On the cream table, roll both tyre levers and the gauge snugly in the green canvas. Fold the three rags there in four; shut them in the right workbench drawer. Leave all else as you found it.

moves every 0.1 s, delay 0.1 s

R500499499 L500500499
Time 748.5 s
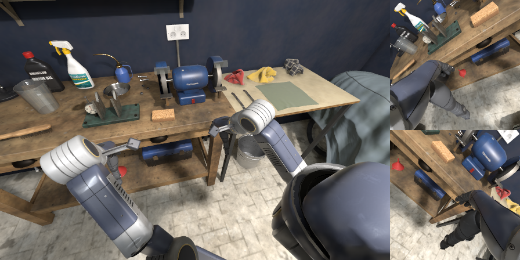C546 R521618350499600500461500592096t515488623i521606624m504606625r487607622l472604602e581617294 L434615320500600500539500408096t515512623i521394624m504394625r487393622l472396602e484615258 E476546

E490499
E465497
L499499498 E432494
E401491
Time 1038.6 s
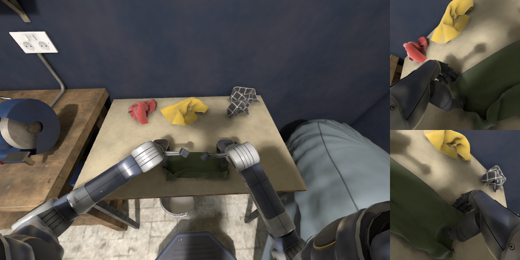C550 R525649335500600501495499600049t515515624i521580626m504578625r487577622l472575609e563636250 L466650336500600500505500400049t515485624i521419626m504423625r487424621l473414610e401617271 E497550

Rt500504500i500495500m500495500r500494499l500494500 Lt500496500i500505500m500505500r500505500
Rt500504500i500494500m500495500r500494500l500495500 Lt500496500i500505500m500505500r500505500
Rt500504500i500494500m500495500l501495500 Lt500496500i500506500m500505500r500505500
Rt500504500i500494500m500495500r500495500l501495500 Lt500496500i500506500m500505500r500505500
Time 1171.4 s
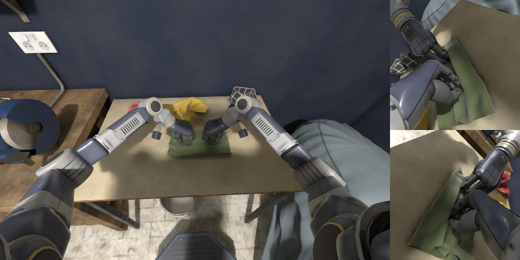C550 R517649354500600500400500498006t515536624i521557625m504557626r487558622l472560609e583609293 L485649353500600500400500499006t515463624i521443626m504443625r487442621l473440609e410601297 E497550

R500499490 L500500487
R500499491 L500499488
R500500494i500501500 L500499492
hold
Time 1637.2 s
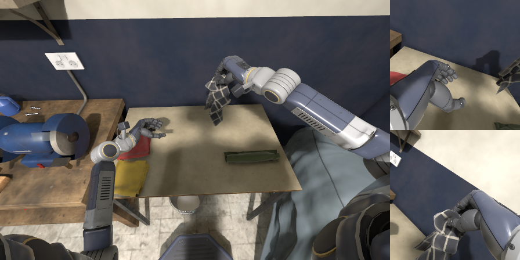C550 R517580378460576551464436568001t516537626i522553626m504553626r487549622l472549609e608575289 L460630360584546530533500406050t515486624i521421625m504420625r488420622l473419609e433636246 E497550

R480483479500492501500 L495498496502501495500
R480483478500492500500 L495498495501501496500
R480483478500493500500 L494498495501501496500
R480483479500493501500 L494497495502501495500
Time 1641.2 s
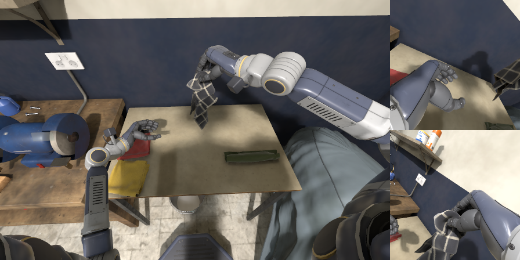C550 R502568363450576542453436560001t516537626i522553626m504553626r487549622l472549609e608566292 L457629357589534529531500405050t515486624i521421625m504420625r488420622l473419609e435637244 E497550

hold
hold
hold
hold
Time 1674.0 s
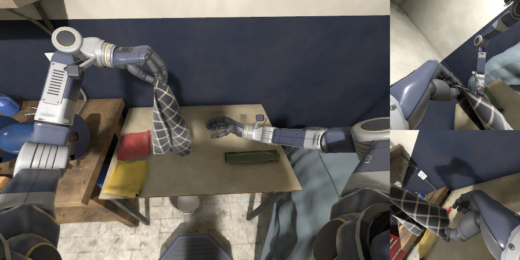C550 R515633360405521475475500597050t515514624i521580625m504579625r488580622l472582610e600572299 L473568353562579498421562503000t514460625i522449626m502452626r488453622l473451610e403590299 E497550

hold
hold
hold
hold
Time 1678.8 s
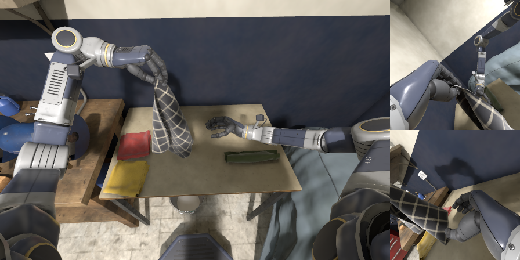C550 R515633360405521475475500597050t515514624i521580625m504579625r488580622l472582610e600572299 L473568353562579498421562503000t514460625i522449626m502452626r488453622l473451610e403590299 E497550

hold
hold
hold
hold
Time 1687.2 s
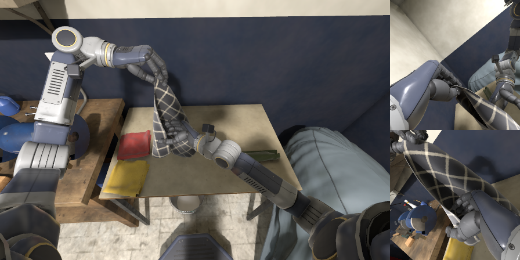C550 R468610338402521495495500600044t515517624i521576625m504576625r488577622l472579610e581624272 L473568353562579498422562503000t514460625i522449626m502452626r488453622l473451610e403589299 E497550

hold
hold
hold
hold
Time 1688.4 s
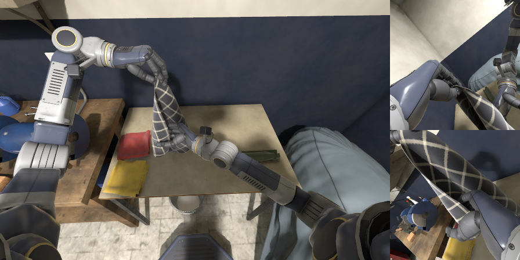C550 R466615336403520489489500599044t515517624i521576625m504576625r488577622l472579610e584621276 L473568353562579498422562503000t514460625i522449626m502452626r488453622l473451610e403589299 E497550

R501517499500498501500
R501517498500498501500
R501518498500497501500
R501518499
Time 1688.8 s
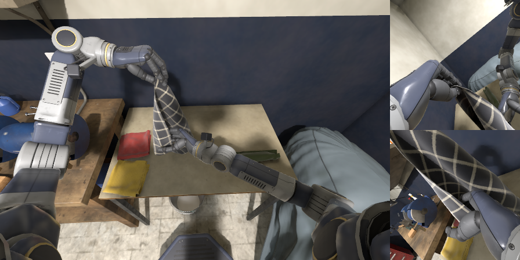C550 R466624336403519485485500599044t515517624i521576625m504576625r488577622l472579610e588616280 L473568353562579498422562503000t514460625i522449626m502452626r488453622l473451610e403590299 E497550

R501517499500498500500
R502517498500498501500
R501517498500497501500
R501515498
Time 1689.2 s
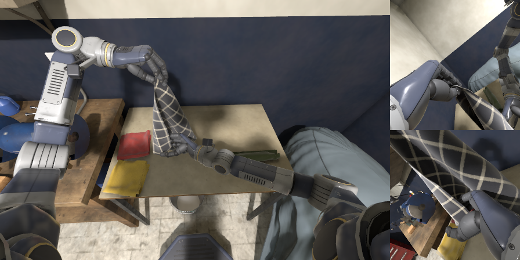C550 R466631336403518482482500598044t515517624i521576625m504576625r488577622l472579610e589610287 L473568353562579498422562503000t514460625i522449626m502452626r488453622l473451610e403590299 E497550

R501509499500499500500
hold
hold
hold
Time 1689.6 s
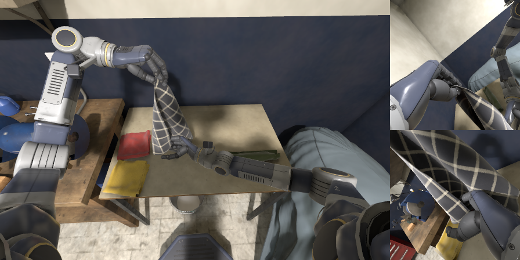C550 R467633335403518481481500598044t515517624i521576625m504576625r488577622l472579610e589609288 L473568353562579498422562503000t514460625i522449626m502452626r488453622l473451610e403590299 E497550

hold
hold
hold
hold
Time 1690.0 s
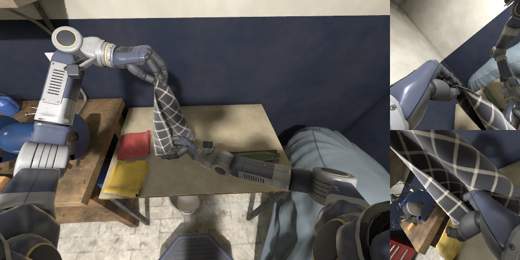C550 R467633335403518482481500598044t515517624i521576625m504576625r488577622l472579610e589609288 L473568353562579498422562503000t514460625i522449626m502452626r488453622l473451610e403590299 E497550

hold
hold
hold
hold
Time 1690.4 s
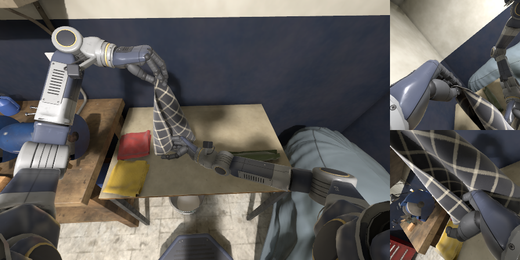C550 R467633335403518482481500598044t515517624i521576625m504576625r488577622l472579610e589609288 L473568353562579498422562503000t514460625i522449626m502452626r488453622l473451610e403590299 E497550

hold
R505500501500497500500t500501500i500498500m500499500r500498500
R510499504500495500500t500505500i500495500m500495500r500495500l501496500
R513498506500495501500i500495500r500494500
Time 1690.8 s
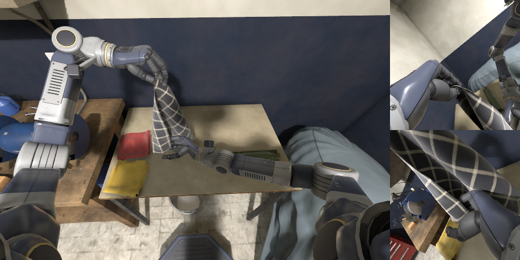C550 R469633337404517477477500597038t515520624i521573625m504573625r488574622l472577610e591602294 L473568353562579498422562503000t514460625i522449626m502452626r488453622l473451610e403590299 E497550

R512497505500495501500i500495500m500496500r500494500
R508498502500496500500t500503500i500495500m500496500r500494500l500497500
Rt500503500i500495500m500496500r500494500l500497500
R500499499i500495500m500496500r500494500l500496500
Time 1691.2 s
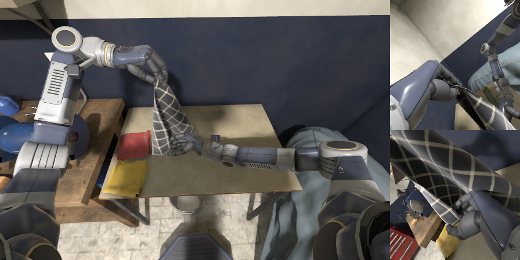C550 R472632337405517473472500596029t515524624i521567625m504568625r488567622l473573610e592592299 L473568353562579498422562503000t514460625i522449626m502452626r488453622l473451610e403590299 E497550

Rt500503500i500495500m500496500r500494500l500496500
Rt500503500i500495500m500496500r500494500l500496500
Rt500503500i500495500m500496500r500494500l500495500
Rt500503500i500494500m500496500r500494500l500495500
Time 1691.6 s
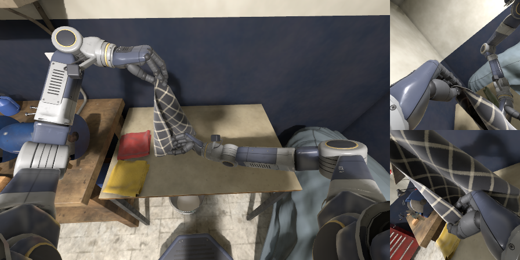C550 R472632338405517473472500596020t515527624i521561626m504564625r488559622l473568610e591592300 L473568353562579498422562503000t514460625i522449626m502452626r488453622l473451610e403590299 E497550

Rt500504500i500494500m500496500r500494500l500495500
Ri500494499m500496500r500494500l500494500
Rt500504500i500494499m500495500r500494500l500494500
Rt500504500i500495500m500495500r500494499l500494500
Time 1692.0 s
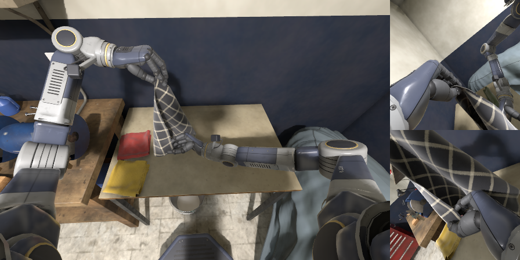C550 R472632338405517473472500596011t515530624i521554625m504559625r487553622l473561610e591592300 L473568353562579498422562503000t514460625i522449626m502452626r488453622l473451610e403590299 E497550

Rt500504500m500495500r500494499l500494500
Rt500504500i500496500m500495500l500494500
Rt500504500i500495499m500495500r500498500l500494500
Rt500504500m500495500l500494499
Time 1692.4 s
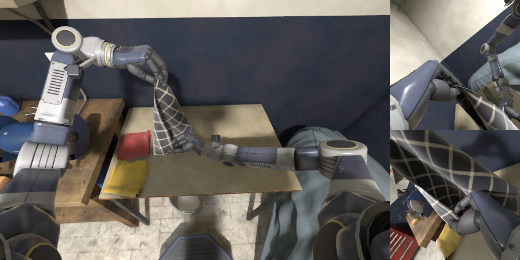C550 R472632338405517473472500596001t515535624i521549625m504552625r487547621l472553610e591592300 L473568353562579498422562503000t514460625i522449626m502452626r488453622l473451610e403590299 E497550

Rt500505500i500497499m500495500l500495499
Rt500506500m500495500
Rt500507500
Rt500507498i499496499
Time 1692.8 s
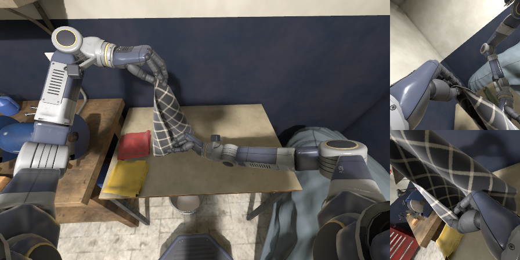C550 R472632338405517473472500596000t515536626i521550626m504550627r487547621l472549609e591592300 L473568353562579498422562503000t514460625i522449626m502452626r488453622l473451610e403590299 E497550

Rt501516494i499490496m501494497
Rt502524490i498485494m501491495
Rt503526490i498486494
hold
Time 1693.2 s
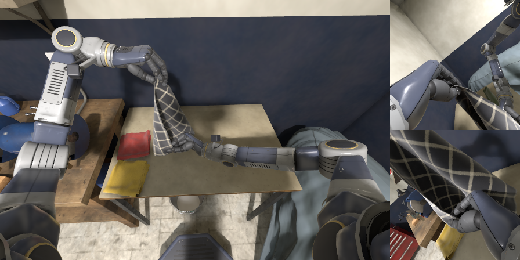C550 R472632338405517473472500596000t515537625i521548625m503549626r487547621l472549609e591592300 L473568353562579498422562503000t514460625i522449626m502452626r488453622l473451610e403590299 E497550

hold
Ri496488495
hold
hold
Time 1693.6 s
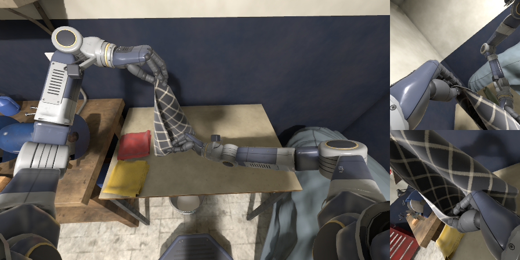C550 R472632338405517473472500596000t516538625i525547625m503549626r487547621l472549609e591592300 L473568353562579498422562503000t514460625i522449626m502452626r488453622l473451610e403590299 E497550

hold
hold
hold
hold
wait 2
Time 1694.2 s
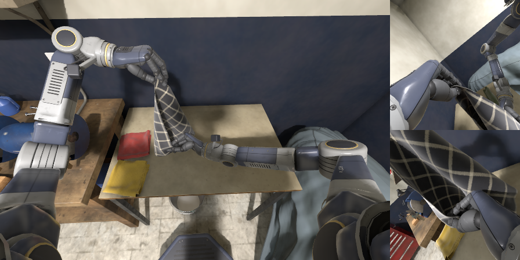C550 R472632338405517473472500596000t516538625i525547625m503549626r487547621l472549609e591592300 L473568353562579498422562503000t514460625i522449626m502452626r488453622l473451610e403590299 E497550

hold
hold
R503496501502502497500 L499498500499496500500e495498497
R506492502503503494500 L497496501497491500500
R507490502504503493500 L496494501497489500500
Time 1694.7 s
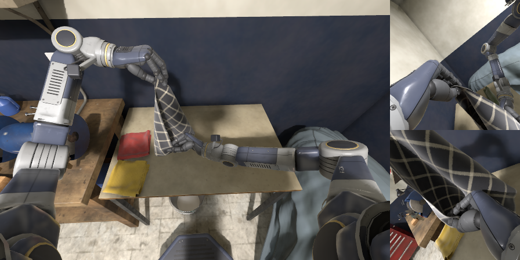C550 R473632338405520475474499597000t516538625i525547625m503549626r487547621l472549609e593593297 L473568353562579500421562499000t514460625i522449626m502452626r488453622l473451610e401590297 E497550

R508491503504503492500 L496494501497489500500
R510491505504503492500 L495494503497490500500
R511491505504503493500 L494495503497490500500
R512491505504503493500 L493495504497489500500
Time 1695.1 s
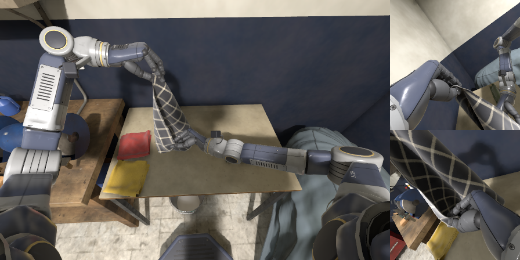C550 R477628341408534481479496598000t516538625i525547625m503549626r487547621l472549609e598593293 L470566356561579507423561481000t514460625i522449626m502452626r488453622l473451610e398590295 E497550

R512491506504503493500 L493495503497489500500
R513490506504503493500 L492496503497489500500
R514490506504503493500 L491497504497489500500
R516490507504503493500 L490497504497490500500
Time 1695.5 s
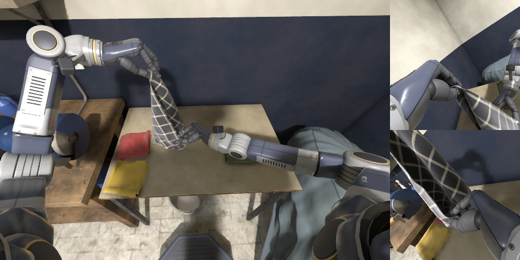C550 R483624344411545488483492598000t516538625i525547625m503549626r487547621l472549609e602593289 L467564358559579513428560465000t514460625i522449626m502453626r488453622l473451610e395590292 E497550

R517489508504503493500 L489499504497490500500e491498492
R518489509504503492500 L488501504497489500500e490499490
R518487509504503492500 L488502503497489500500
R518486509504503493500 L487503503497489500500
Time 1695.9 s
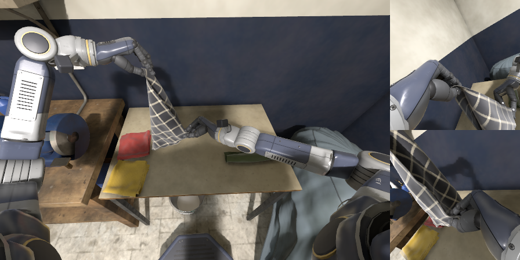C550 R490621348416554494486489598000t516538625i525547625m503549626r487547621l472549609e605587288 L462564360557580518433558453000t514460625i522449626m502453626r488453622l473451610e391590288 E497550

R518485509504502493500 L487505503497489500500
R519484510504503493500 L488508503497490500500
R518483511504503493500 L488509502497490500500
R517482511504503493500 L489510502497489500500
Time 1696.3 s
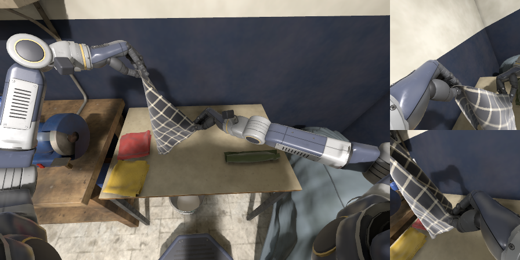C550 R500614354423564502489484598000t516538625i525547625m503548626r487547621l472549609e609578288 L455568363553581524443555439000t514460625i522449626m502453626r488453622l473451610e388592283 E497550

R516482511504503493500 L490512502497489500500
R515482511504503493500 L491513502497490500500
R514482511504503493500e501472503 L493514502497490500500e496505490
R512483511504503493500e499474504 L494515502497489500500
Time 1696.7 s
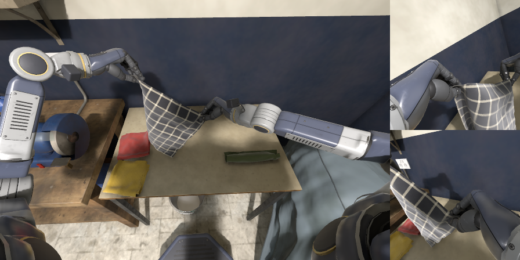C550 R506607359430571508491480598000t516538625i525548625m503548626r487547621l472549609e611567288 L452573364550582528453552429000t514460625i522449626m502453626r488453622l473451610e387595279 E497550

R510483510504503493500e497479504 L495514502497489500500
R509484510504503493500e498482503 L497514502497489500500
R508485510504503492500e497484504 L499514502497489501500
R506487509504503492500e496486505 L499514502497490501500
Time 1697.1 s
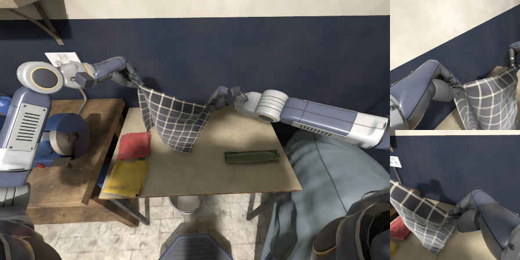C550 R511601364439578515493475597000t516538625i525548625m503548626r487547621l472549609e610558289 L450580366545584531465549420000t514460625i522449626m502453626r488453622l473451610e386597275 E497550

R505488508504503493500 L499512503497490500500
R505490508504503493500 L500512503497489500500
R504491508504503493500 L502512502497489500500
R503492507504503493500 L502511502497489500500
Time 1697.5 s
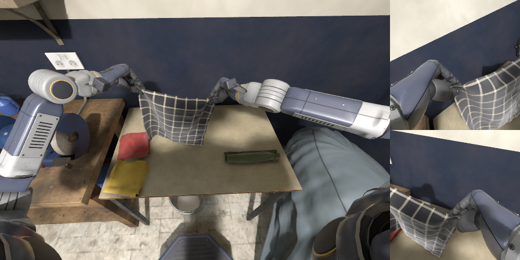C550 R514596368449583522494471595000t516539625i525548625m503548626r487547621l472549609e608553291 L449586368539585534479545413000t514460625i522449626m502453626r488453622l473451610e387599275 E497550

R502493506504503493500 L502510502497489500500
R502495505504504493500 L502510502497490500500
R502496504504504492500 L502509502497490500500
R502497504504503492500 L501509502497489501500
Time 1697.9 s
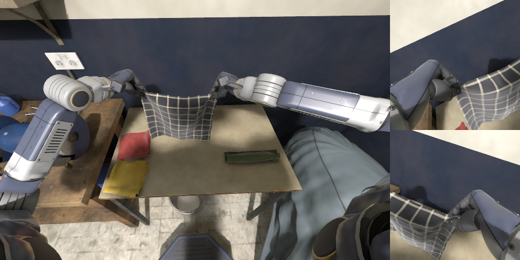C550 R515594372460587530496466594000t516539625i525548625m503548626r487547621l472549609e605551294 L450591369534587536493541409000t514460625i522449626m502453626r488453622l473451610e389601276 E497550

R502498503504502493500 L500508501497490501500
R502499501 L500504500499494500500
R501499499501501499500 L500500499500498500500
R500499499
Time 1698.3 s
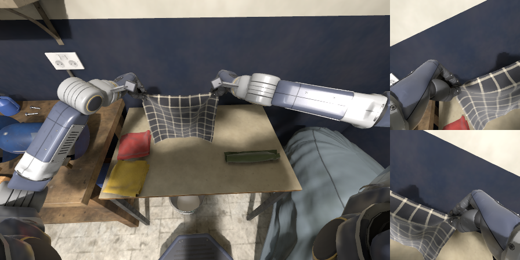C550 R516594373467588534495462593000t516539625i525548625m503548626r487547621l472549609e604550295 L450593370529588537504538408000t514460625i522449626m502453626r488453622l473451610e391602278 E497550

Re498495501
hold
hold
hold
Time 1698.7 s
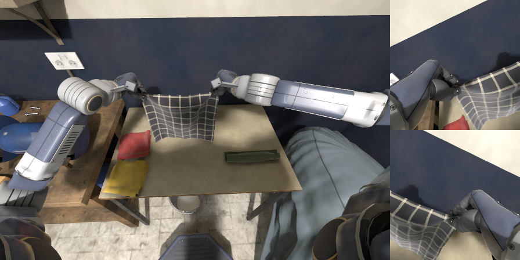C550 R516593374468588535496462592000t516539625i525548625m503548626r487547621l472549609e604549295 L450593370529588537504538407000t514460625i522449626m502453626r488453622l473451610e391602278 E497550

hold
hold
L501500499
Le499497501
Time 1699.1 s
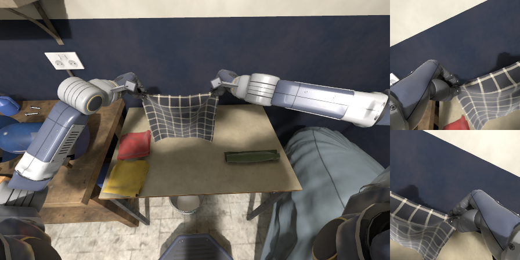C550 R516593374468588535496462592000t516539625i525548625m503548626r487547621l472549609e603549295 L450593370529588537504538407000t514460625i522449626m502453626r488453622l473451610e391602278 E497550

hold
L500499498
hold
hold
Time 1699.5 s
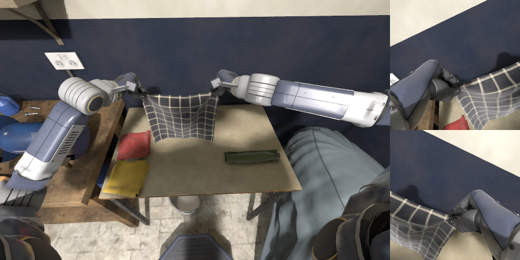C550 R516593374468588535496462592000t516539625i525548625m503548626r487547621l472549609e603549295 L450593370529588537504538407000t514460625i522449626m502453626r488453622l473451610e390601278 E497550

hold
hold
hold
hold
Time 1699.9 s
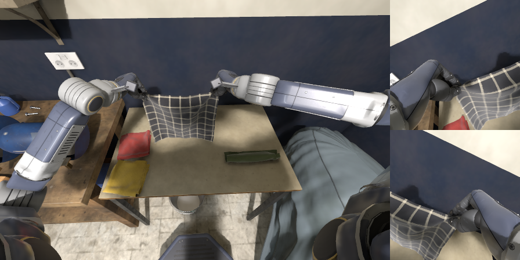C550 R516593374468588535496462592000t516539625i525548625m503548626r487547621l472549609e604549295 L450593370529588537504538407000t514460625i522449626m502453626r488453622l473451610e390601278 E497550

R500500499 L500500500
R500503504499500499500 L500503504499499501500
R500507509499501498500 L500507509499499502500
R500509512499501498500 L500509512499499502500
R500511510498501498500 L500510510498499502500
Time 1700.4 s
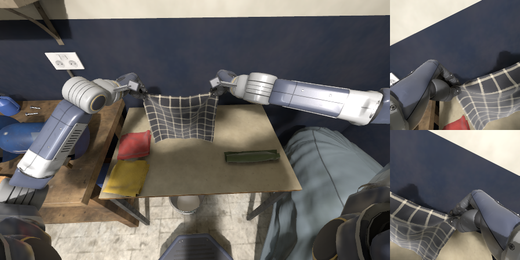C550 R516596377470589533496464593000t516539625i525548625m503548626r487547621l472549609e601550298 L450596374527589536504536407000t514460625i522449626m502453626r488453622l473451610e391601280 E497550

R500513500497501497500 L500513500497498503500
R501515489497501496500 L500515489496498504500
R501515478497501496500 L502515479496499503500
R502514474496501497500e502500498 L502514474496499502500e497506489
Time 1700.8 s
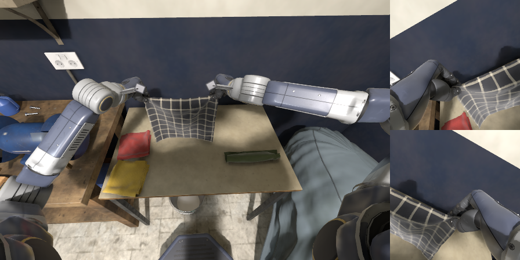C550 R516602375474592530495468595000t516539625i525548625m503548626r487547621l472549609e601551299 L450602372522592532505532405000t514460625i522449626m502453626r488453622l473451610e392603279 E497550

R501512476496501498500e502497498 L502512476496499501500
R501510481496501499500 L501510480496500501500
R501509483496500499500 L502509482496500501500
R501509483496500498500 L501509483496500501500
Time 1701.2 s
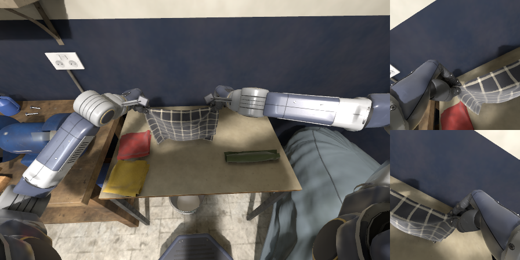C550 R517607366477594525495473596000t516539625i525548625m503548626r487547621l472549609e602551298 L450607362520594527505527404000t514460625i522449626m502453626r488453622l473451610e391605275 E497550

R501512481496500498500 L502512481496500501500
R501516479496500499500 L502516479495500501500
R501518478496500499500e501504500 L501517479495500501500
R501518479495501498500e499504502 L501518479495500501500
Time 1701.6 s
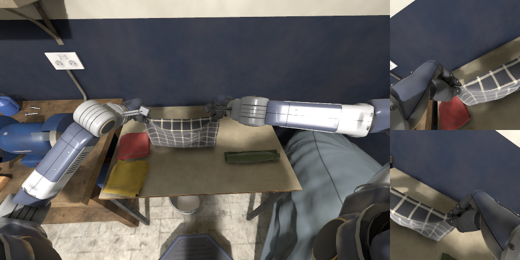C550 R517614357479596519495479598000t516539625i525548625m503548626r487547621l472549609e603553297 L451614354519596521505520402000t514460625i522449626m502453626r488453622l473451610e391609269 E497550

R501518480496501498500e499507502 L501518480496500501500
R501519480496500499500 L501519481496500501500e501509485
R501519481496500500500 L501519481496500501500e502508484
R501519481497500499500 L502519480496500500500e503509483
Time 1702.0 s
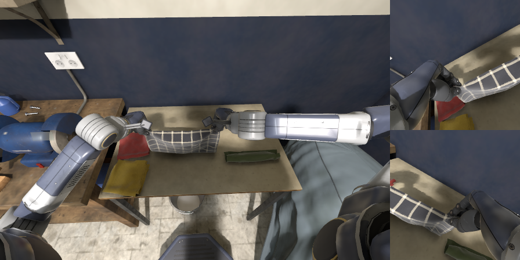C550 R518623348480597513495486599000t516539625i525548625m503548626r487547621l472549609e603557297 L451623345517597514505514401000t514460625i522449626m502453626r488453622l473451610e392613262 E497550

R502519480497500499500 L502519480496500500500
R501518481497500499500 L501518481497500501500
R501519481496500499500 L501519481497500501500
R501518482496500499500 L501518482496500500500
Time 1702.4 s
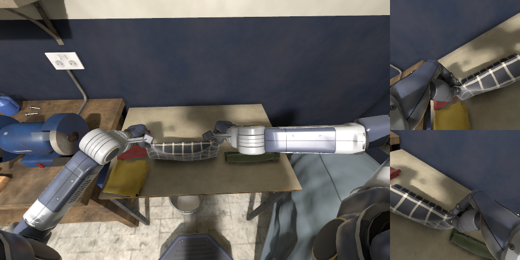C550 R518632340482598508495491600000t516539625i525548625m503548626r487547621l472549609e603562297 L451632336517598510505509401000t514460625i522449626m502453626r488453622l473451610e394618253 E497550

R501510489 L501510489
R500503496
R500500499 L500500499
hold
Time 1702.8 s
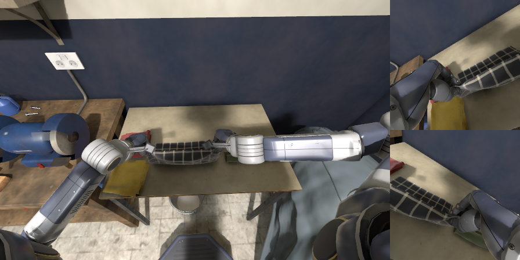C550 R518635337482598506495493600000t516539625i525548625m503548626r487547621l472549609e604565297 L452635334517598507505507400000t514460625i522449626m502453626r488453622l473451610e395619251 E497550

hold
hold
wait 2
R499508495498500500500e498503502 L499508497498500500500
R499516491497501500500e496509503 L497516494497501500500
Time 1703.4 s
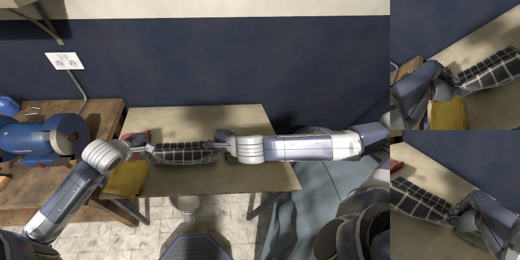C550 R518637336482598504495495600000t516539625i525548625m503548626r487547621l472549609e603565297 L451637333517598505504505400000t514460625i522449626m502453626r488453622l473451610e395619250 E497550

R498519490496501500500e496512503 L496519492496501500500
R498518492495501500500e496510503 L497518494495501500500
R499515501494501499500e494503506 L498514503494500499500
R500511512493500499500e493494508 L498510513493500499500
